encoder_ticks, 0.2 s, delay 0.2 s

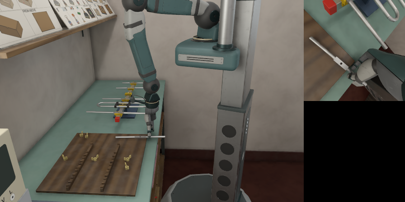R joints -50 71 124 -15 115, 236 249 23, -26 54 -80, 34 -72 -60, 6, tips 15 32 125, 15 62 126, 6 43 74. Torso joints 792. Base. Camera -258 1147 623, 43 -82 -39, -89 -46 -3
1477,2857,3461,1876,3357,6,15,32,125,15,62,126,6,43,74,792,0,0,2048

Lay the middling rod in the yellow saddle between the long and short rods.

1473,2861,3457,1875,3361,3,15,35,125,16,59,126,6,43,74,792,0,0,2048
